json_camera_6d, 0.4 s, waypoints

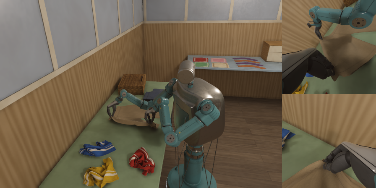R -261 189 1818, -2 100 1, -99 -2 13, 0, tips 15 36 125, 22 49 125, 5 49 124. L 71 216 1629, 0 93 36, 89 16 -43, 0, tips 14 -36 125, 21 -49 125, 4 -51 126. Base. Camera 1040, -3 -90 -43
{"right": {"position": [-0.261, 0.189, 1.818], "rotation": [-0.128, 0.011, -0.992, -0.992, -0.022, 0.128], "gripper": 0.000, "thumb": [0.015, 0.036, 0.125], "index": [0.022, 0.049, 0.125], "middle": [0.005, 0.049, 0.124]}, "left": {"position": [0.071, 0.216, 1.629], "rotation": [0.457, -0.320, 0.830, 0.889, 0.163, -0.427], "gripper": 0.000, "thumb": [0.014, -0.036, 0.125], "index": [0.021, -0.049, 0.125], "middle": [0.004, -0.051, 0.126]}, "base": [0.000, 0.000, 0.000]}

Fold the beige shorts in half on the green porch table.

{"right": {"position": [-0.265, 0.195, 1.805], "rotation": [-0.128, 0.020, -0.992, -0.992, -0.025, 0.127], "gripper": 0.000, "thumb": [0.021, 0.075, 0.103], "index": [0.017, 0.023, 0.111], "middle": [0.005, 0.040, 0.118]}, "left": {"position": [0.071, 0.216, 1.629], "rotation": [0.453, -0.320, 0.832, 0.892, 0.168, -0.421], "gripper": 0.000, "thumb": [0.020, -0.076, 0.103], "index": [0.018, -0.024, 0.111], "middle": [0.005, -0.037, 0.118]}, "base": [-0.006, -0.011, 0.000]}
